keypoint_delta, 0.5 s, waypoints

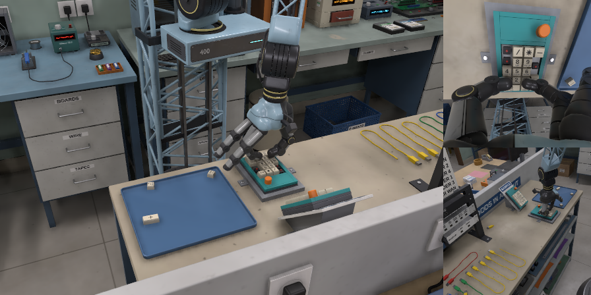R 124 643 944, -7 100 -3, -92 -8 -39, 16, tips 0 -20 157, 30 124 157, 0 19 160, -30 124 157. Camera 686, 1 55 84, 100 -1 0

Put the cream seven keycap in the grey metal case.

R411474468504500490491499530t500500501m500500500r500500500
